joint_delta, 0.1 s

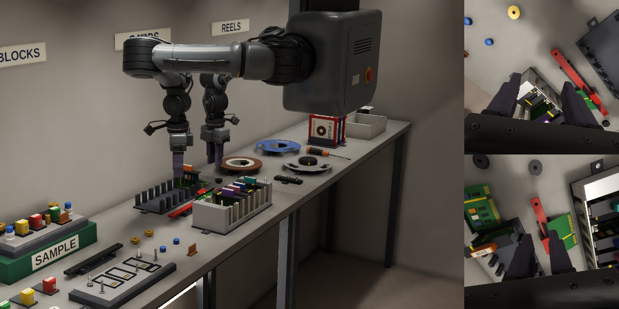R joints 88 23 -111 98 -68 -5 83, 450 -105 987, 0 0 -100, -99 15 0, 24. L joints 93 36 -111 113 -71 -5 24, 414 162 1031, 0 -1 -100, 62 -79 1, 60. Torso joints 562. Base. Camera -682 1680 1626, 49 -82 -28, -86 -52 1

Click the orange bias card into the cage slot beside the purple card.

R485491526447481507614500 L500500500500501500500500
